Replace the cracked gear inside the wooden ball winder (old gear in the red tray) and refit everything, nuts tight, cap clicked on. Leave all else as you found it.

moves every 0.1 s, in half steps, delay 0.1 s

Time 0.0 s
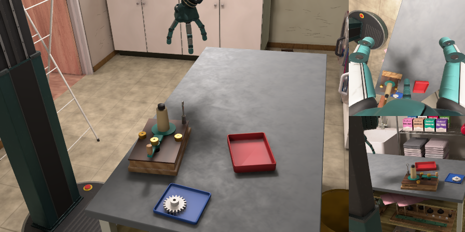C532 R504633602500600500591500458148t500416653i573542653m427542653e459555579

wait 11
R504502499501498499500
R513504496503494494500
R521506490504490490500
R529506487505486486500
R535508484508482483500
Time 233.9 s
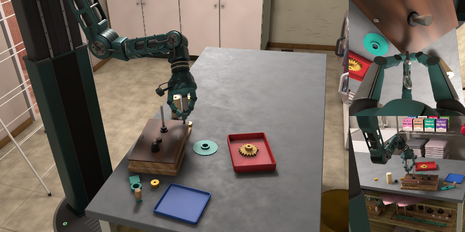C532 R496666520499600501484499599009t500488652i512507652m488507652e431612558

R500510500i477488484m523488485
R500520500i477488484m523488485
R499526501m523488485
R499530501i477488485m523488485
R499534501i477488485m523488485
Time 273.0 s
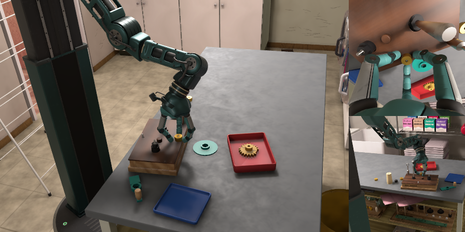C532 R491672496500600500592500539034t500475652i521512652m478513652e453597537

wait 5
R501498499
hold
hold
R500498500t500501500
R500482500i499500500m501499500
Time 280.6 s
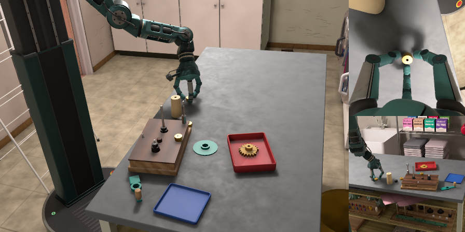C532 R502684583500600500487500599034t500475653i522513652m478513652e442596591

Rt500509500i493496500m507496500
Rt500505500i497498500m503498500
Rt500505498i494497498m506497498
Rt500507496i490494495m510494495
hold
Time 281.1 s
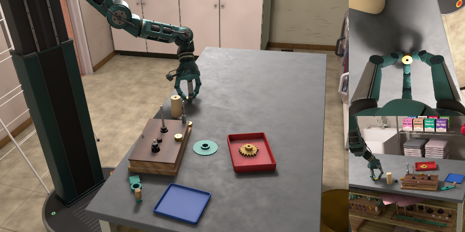C532 R502684583500600500487500599023t500481652i518510652m483510652e442596591

hold
hold
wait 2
R501488499
R497474500500498500500
R482458505500496500500
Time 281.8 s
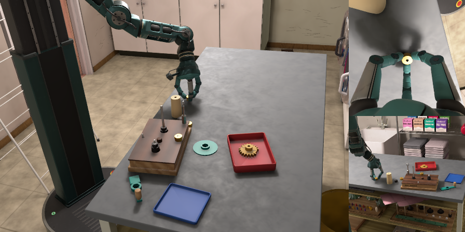C532 R502682583500600500487500599021t500482651i517510652m484510652e441597591

R466446509500492500500
R452432501500490500500t500507497i489494495m510494495
R437422484500488500500t500508497i488493494m511493495
R434430456500488500500t500509497i487492494m512493494
R441448426501486501500
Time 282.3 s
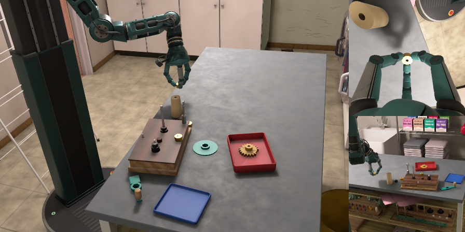C532 R491666581501600500479500598021t500482651i517510652m484509652e424607589

R449468403500486503500
R455484393499486501500
R462492392500486500500
R464492390500486500500
R464492390497488500500
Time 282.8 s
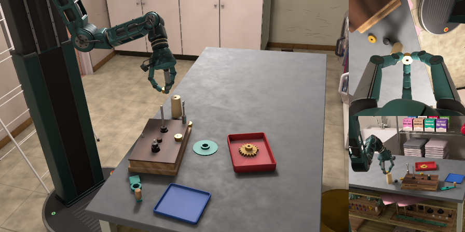C532 R479659555500600501467499594021t500482652i517510652m484509652e409613581

R464494390497488500500
R462494392500486500500
R462492389500486500500
R464492390497486500500
R464496390497486500500
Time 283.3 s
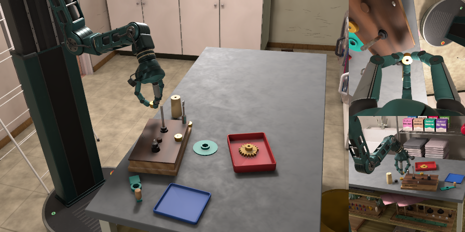C532 R469657526500600501456499590021t500482652i517510652m484509652e405613574

R465506400499488499500
R469518412500490500500
R478530437499490501500
R487538462497492500500
R494536483
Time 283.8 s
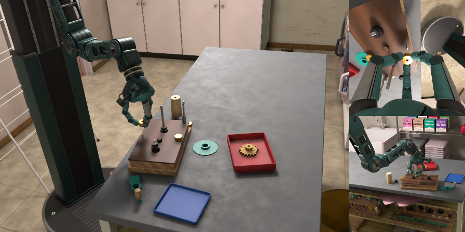C532 R462662504500600501447499585021t500482652i517510652m484509652e406611565

R499522496
R500508500
hold
hold
R500500500500498500500
R499504501
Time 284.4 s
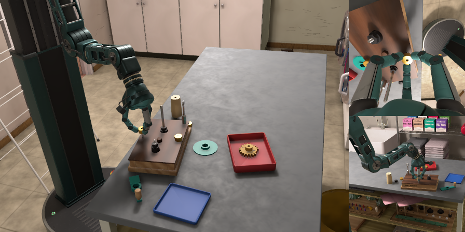C532 R461666502500600500446500584021t500482652i517510652m484509652e406611565

R499510504
R499518504
R499524501
R500520500
R500512500
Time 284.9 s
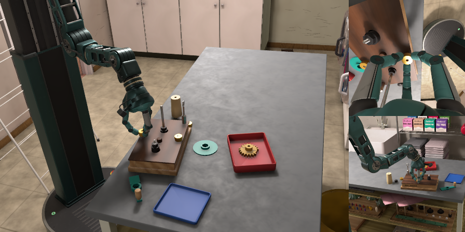C532 R461669503500600500445500584021t500482652i517510652m484509652e406612565

R500504500500502500500
R500502500500504500500
R500502500500516500500
R500500500500534500500
R500502500501564501500
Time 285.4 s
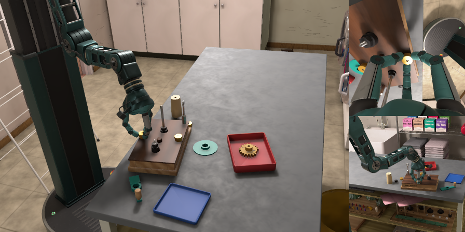C532 R461671503500600500450500586021t500483652i517510652m484509652e406612565

R500502500501592501500
R501502501500608500500
R501502501500612500500
R501502501500614500500
R503502500500616500500
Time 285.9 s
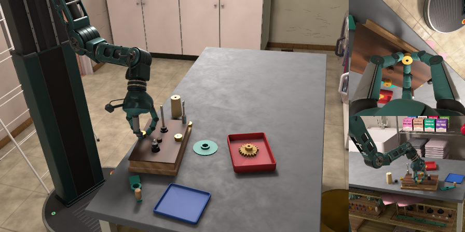C532 R461671503500600500527499596021t500482652i517510652m484509652e415608561

R503500500501614501500
R503500500501614501500
R503502500501614501500
R503500500500614500500
R503500500501614499500
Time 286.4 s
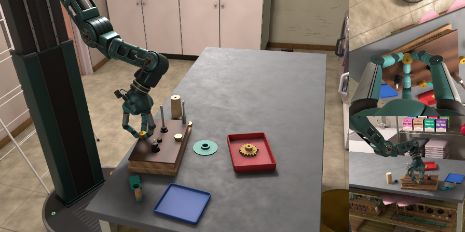C532 R461671503500600500597500525021t500482652i517510652m484509652e429597549

R504500499501616499500
R504500499501616499500
R504500499501616499500
R503500497501616496500
R503500497501616496500
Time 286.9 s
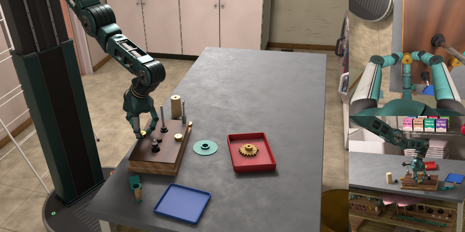C532 R461671503499600499571501429021t500482652i517510652m484509652e434584534

R503500497500614497500
R503500497500616497500
R503500497500616497500
R501500496500616497500
R501500496499616496500
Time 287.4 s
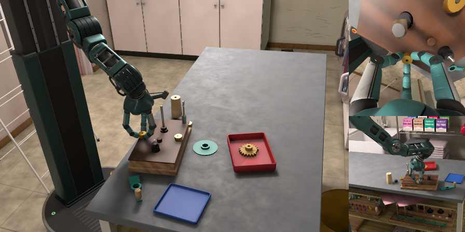C532 R461671503498600500475500403021t500482652i517510652m484509652e421595538

R500500497497616497500
R500500497497616497500
R500500497499616499500
R500500497499616499500
R499500499497616497500
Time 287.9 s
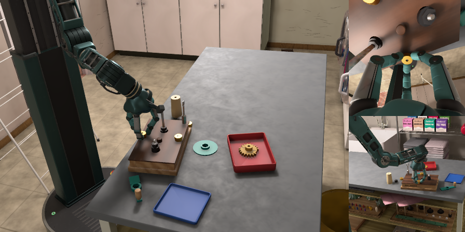C532 R461671503498600501404499473021t500482652i517510652m484509652e409607553

R499500499497612497500
R500500500497606497500
R501500499497576497500
R501500499497534497500
Rt500509496i487492493
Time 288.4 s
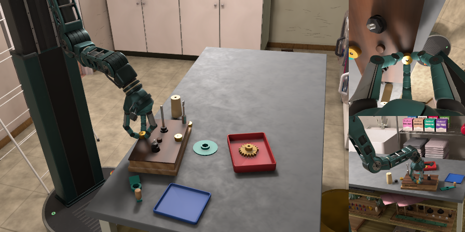C532 R461671503500600501420499560021t500482652i517510652m484509652e405611564

hold
Rt500508496i488493494m510493495
Rt500503498i495497497m505497498
R500500500500498500500t500499500i500500501m499500500
R500500500500488500500t500499500i501500500
R500502500500472500500t500498500i501501500m499501500
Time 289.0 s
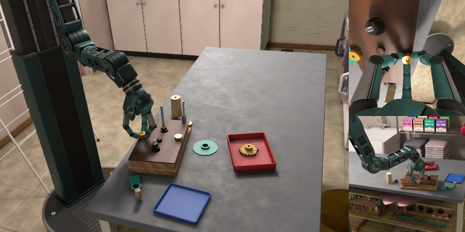C532 R461671503500600500421500562023t500481652i518510653m483510652e404612564

R499502499501444501500t500498500i502501499m498501500
R499500499501414501500t500496500i503502500m497502500
R501500499500396500500i502501500
R501500499500388497500t500497500m499501500
R501498499500386497500i501500500
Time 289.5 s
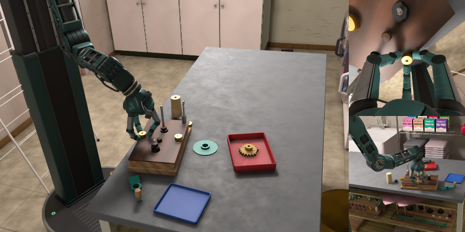C532 R461671503499600500400499498030t500477652i520512652m479512652e406610558

R500498497500386500500m499500500
R500500497500386500500
R501500499500386500500
R503498500500386500500
R503498500501386501500
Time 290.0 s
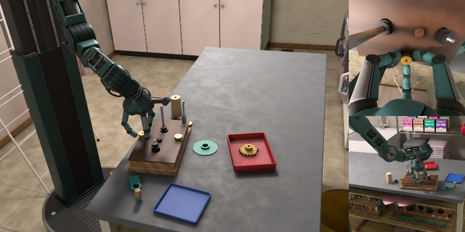C532 R461671503500600499451499413032t500475652i521512652m479512652e415601543

R500498500501386501500i501500500
R500500500500386500500
R501500501501386499500
R503498503501386501500
R500498503500386500500
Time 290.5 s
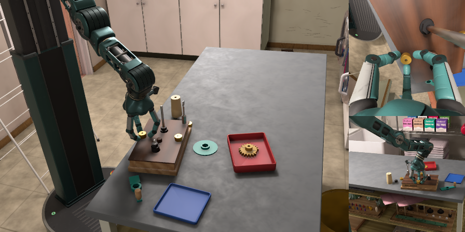C532 R461671502501600500550500414033t500475652i522512652m479512652e430586533

R500500503500386500500
R499502501500388500500
R500500500499386501500
R499500501499386501500
R499500501500386500500
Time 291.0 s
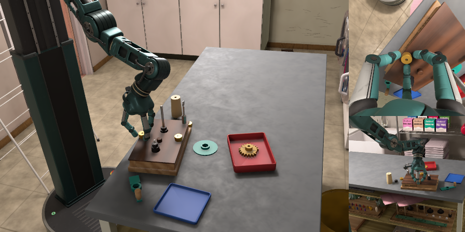C532 R461671503500600500600500500033t500475652i522513652m479512652e433591542

R499500501500386500500
R499500501500386500500
R499502501499388499500
R499502501499388499500
R499500501500386500500
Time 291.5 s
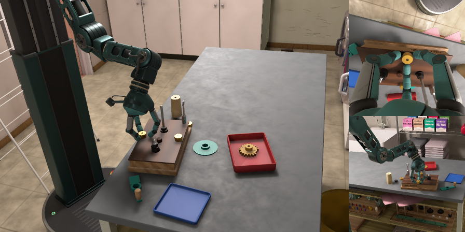C532 R461671503500600501551499586033t500475652i522513652m479512652e421605557

R499500501500386500500
R497500500499390499500
R499500499499396499500
R500500497499414499500
R500500497499452499500
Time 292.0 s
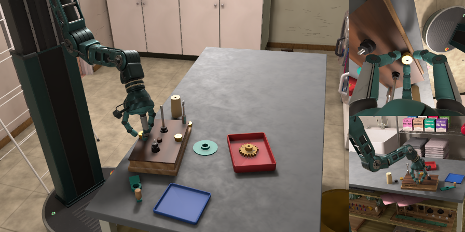C532 R461671503500600501457499590033t500475652i522513652m479512652e407611565

hold
hold
hold
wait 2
R497502503
hold
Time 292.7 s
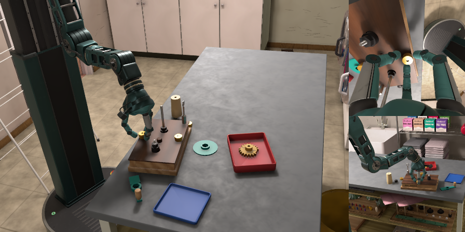C532 R461671503500600500445500584033t500475652i522513652m479512652e406612565

hold
hold
Rt500504500i497498500m503498500
R499500501500504500500t500505500i496498500
R499500501500516500500i496498500m504498500
R499500501500534500500t500504500i496498500m504498500
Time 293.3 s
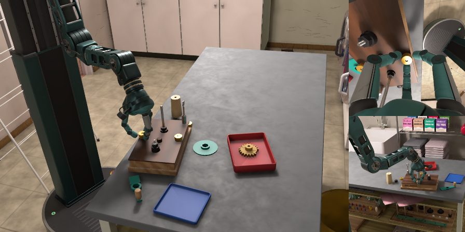C532 R461671503500600500446500584028t500478652i520511652m481511652e405612566

R500502500501564501500t500501500i499499500m501499500
R500504500501592501500t500504498i496498498m504498498
R500504500500608500500t500508496i492495495m509495495
R500502500499614501500t500511494i488493493m513493493
R500502500499614501500i489494495
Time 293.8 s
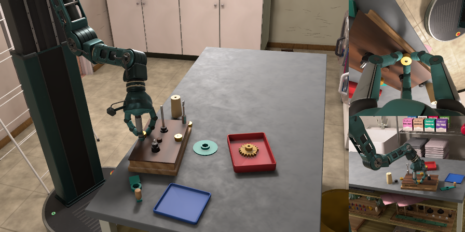C532 R461672503500600501507499600022t500480652i516509651m483510652e412610563

R500500500500614500500t500510496
R500500500500614500500
R500500500501614501500
R499500499501614501500
R499500499501614501500
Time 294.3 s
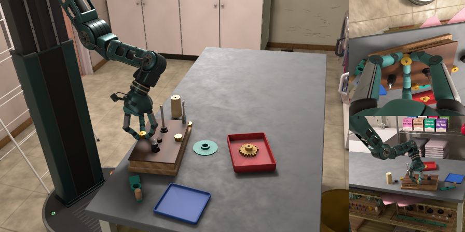C532 R461672503501600500590500544021t500481652i515509651m483510651e426600552

R499500499501614501500
R499500499500614500500
R497500500500614500500
R497500500501614499500
R497500500501616499500
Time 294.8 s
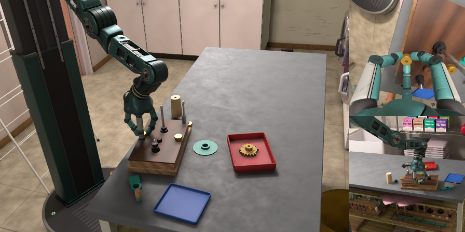C532 R461672503500600499584500445021t500481652i515509651m483510651e434585536

R497500500500616500500
R497500500500614500500
R497500500500614497500
R496500501500614497500
R496500501499616499500
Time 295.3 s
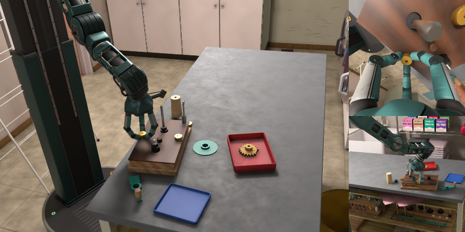C532 R461672503499600500495500400021t500481652i516509652m483510651e424592535

R497500503499616499500
R497500503499616499500
R497500503499616499500
R497500503499616499500
R497500503499616499500
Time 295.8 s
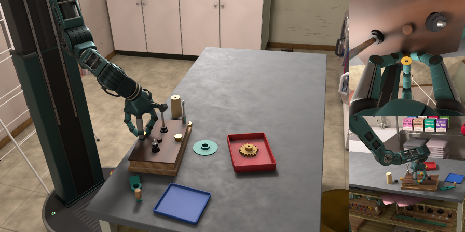C532 R461672503499600501411499454021t500481652i516509652m484510651e410605550

R499500501497614500500
R500500503497610500500
R500500503497604500500
R500500503496576499500
R500500500496536499500
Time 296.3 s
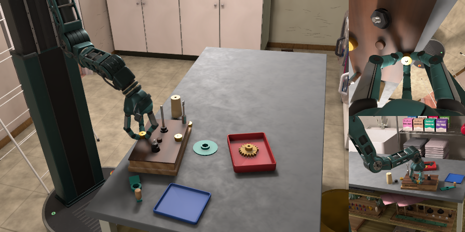C532 R461672503500600502413499550021t500481652i516509652m484509651e405611563

hold
hold
hold
Rt500506497i493497496m507496496
Ri493497496
Ri493497496
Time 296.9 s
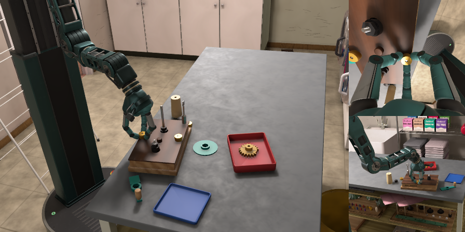C532 R460672503500600500422500563021t500481652i516509651m483510651e404612565

Ri493497497
R501498501
hold
Rt500506498i493497497m508496497
Rt500503499i496498499m504498499
R501498501501498501500t500499500i500500499m499500500
R503498500500488500500i501500500
R501496499500474500500t500499500i501501500m498501500
R499496499500448500500t500498500i501501500m498501500
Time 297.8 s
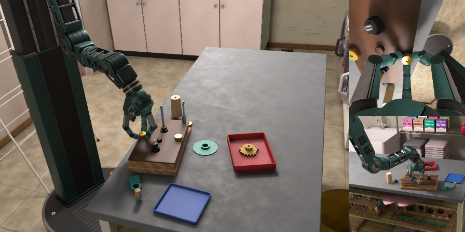C532 R461672503500600500419500558025t500479652i518510652m482510652e404612564

R499498501500418500500
R500500500500396500500
R500498497500388500500
R500498497500386500500
R501500499501386499500t500499500i501501500
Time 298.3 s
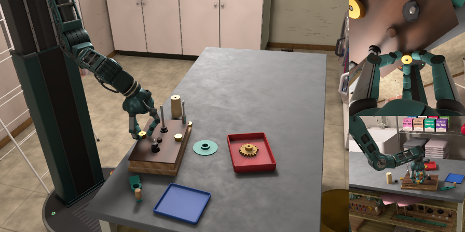C532 R460671503500600500402499480028t500477652i519511652m480511652e407609556

R501500499501386499500t500498500i502501500m499501500
R501500499500386500500
R500500500500386500500
R500498500501386501500i501501501m499501501
R501498501501386501500
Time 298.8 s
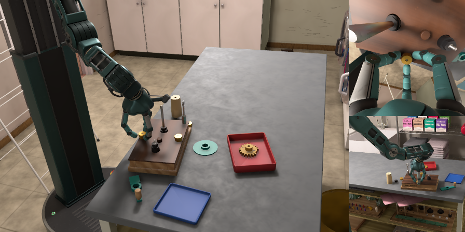C532 R460671503500600500468500405032t500475652i521512652m479512652e417598541

R503498500500386500500
R501500501500386500500
R501500501500386500500
R501500501500386500500
R500498500500386500500
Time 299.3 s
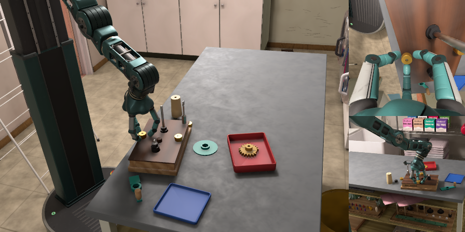C532 R461671503501600500566500425033t500475652i522512653m478513653e432585534

R499500501500386500500
R500500503499386501500
R500500503499386501500
R499500501499388501500
R499500501500388500500
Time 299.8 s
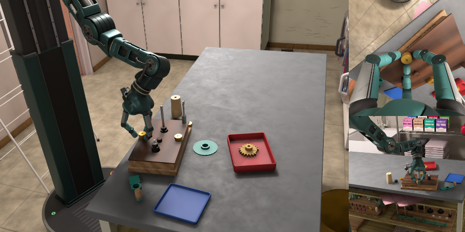C532 R461671503500600500598500519033t500475652i522512653m478512653e431595546

R499500501500386500500
R499500501500386500500
R497502500500386500500
R499502501500386500500
R499500501499386499500
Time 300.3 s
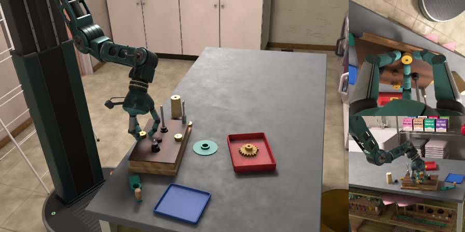C532 R461671503500600501534499594033t500475652i522512653m478512653e418607560

R499500499499388499500
R499500499499394499500
R499500499499412499500
R499500499499450499500
hold
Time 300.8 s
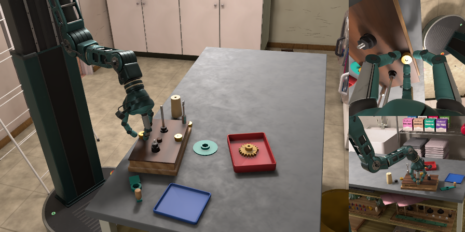C532 R461671503500600500448500585033t500475652i522512653m478512653e406612565

hold
R500500500
Rt500503501i495497500m504498500
Rt500504501m505497500
R500500500500508500500t500505500i495497500
R500500500500520500500t500502499i498499499m502499499
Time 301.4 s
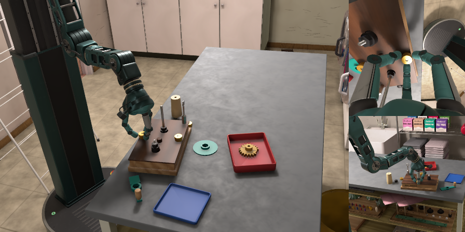C532 R461671503500600500445500584027t500478653i518511653m481511653e405612566

R500502500501542501500t500505498i493496497m506497497
R501504501501574501500t500509496i489493494m511494494
R501504501500598500500t500511495i486492493m514492493
R501502501500610500500
R501502501500614500500i488493494
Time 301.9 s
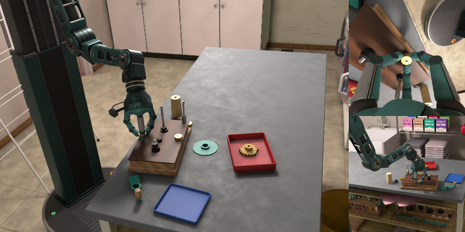C532 R461672503500600501493499600021t500481652i515509652m484510652e410610564

R501502499499614501500
R501502499500614503500
R501502499501616501500
R501502499501616501500
R501502499501614501500
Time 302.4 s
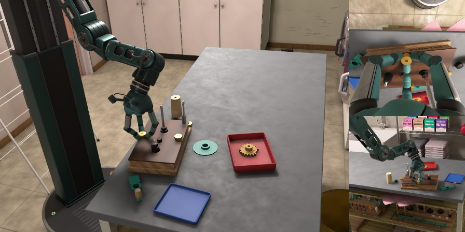C532 R461672503500600500582500557020t500481652i515509652m484509652e425602554

R500502497501614499500
R499502499501614499500
R499500499501616499500
R499500499503616500500
R499502499503616500500
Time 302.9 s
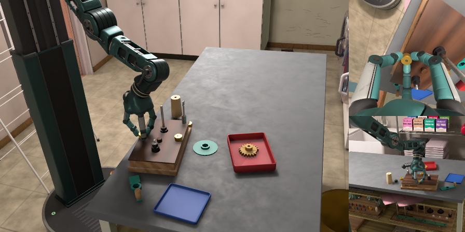C532 R461672503500600499591500458020t500481652i515509652m484509652e434587539

R499502499501616499500
R497500500500616497500
R497502500500616497500
R497502500501616499500
R499502501501616499500
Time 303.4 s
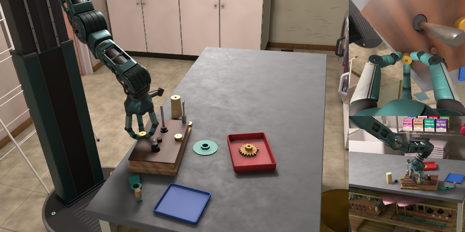C532 R461672503499600499510499400020t500481652i515509652m484509652e426590535

R499502501500616497500m512492494
R499502501500616497500m512492494
R499502501500614497500m512492494
R499502501500616497500m512492494
R499502501499616499500m512492494
